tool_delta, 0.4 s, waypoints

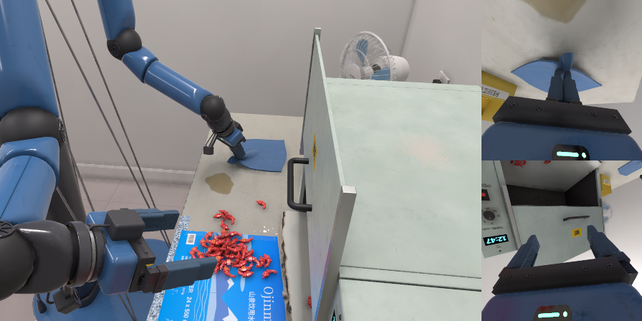R -68 392 373, 76 41 51, -56 0 83, 94. L 6 721 1084, 35 88 31, -66 0 75, 6. Camera 762, 1 57 82, 100 -1 0

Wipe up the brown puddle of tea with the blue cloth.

R500500499 L473497429501500501501
